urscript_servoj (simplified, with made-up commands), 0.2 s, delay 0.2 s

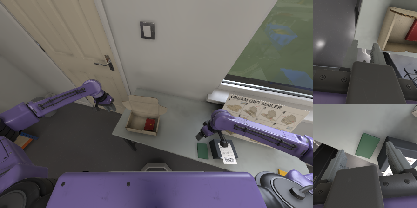R joints 62 85 92 136 -85 -89 57, 328 -292 144, 0 -1 -100, 38 -92 1, 84. L joints 88 64 77 101 -62 -86 49, 493 298 175, -2 -13 -99, -18 -97 13, 29. Torso joints 845. Base. Head 0 55. Camera 123 0 770, 57 0 -82, 0 -100 0
right: servoj([1.0736, 1.4842, 1.6103, 2.3755, -1.4893, -1.5450, 1.0027])
right: rq_move(28)
left: servoj([1.5322, 1.1242, 1.3438, 1.7548, -1.0793, -1.4937, 0.8565])
left: rq_move(175)
set_torso([0.845])
set_base([0.000, 0.000, 0.0000])
set_head([-0.0012, 0.9616])

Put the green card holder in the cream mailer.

right: servoj([0.9810, 1.5424, 1.4988, 2.3972, -1.7128, -1.3638, 1.3097])
set_base([0.000, 0.000, 0.0001])
